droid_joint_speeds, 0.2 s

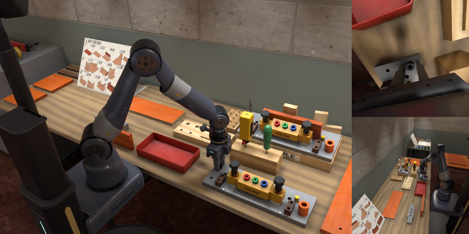R joints 49 41 93 -1 46 40, 344 -335 33, 0 -1 -100, 100 2 0, 31. Torso joints 440. Base. Camera -489 -814 899, 65 53 -55, 58 -81 -9

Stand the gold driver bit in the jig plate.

[0.00, -0.07, 0.01, 0.00, 0.06, 0.00, 0.72, 0.000, 0.000, 0.000, 0.00]
